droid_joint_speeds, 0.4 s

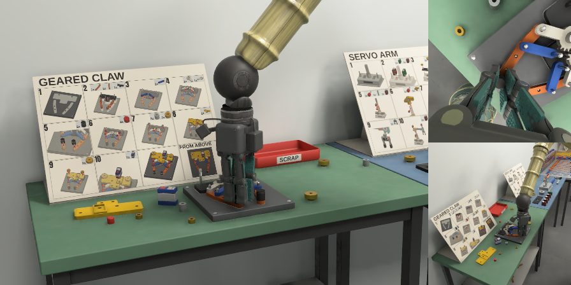R joints 124 8 32 100 -50 -41 48, 740 -22 805, 1 0 -100, 11 -99 0, 13. Torso joints 569. Base. Camera 55 869 1188, 62 -74 -24, -77 -63 -4

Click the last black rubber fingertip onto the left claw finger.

[-0.01, 0.00, 0.00, -0.01, 0.00, -0.01, -0.01, 0.94, 0.001, 0.000, 0.000, 0.000]
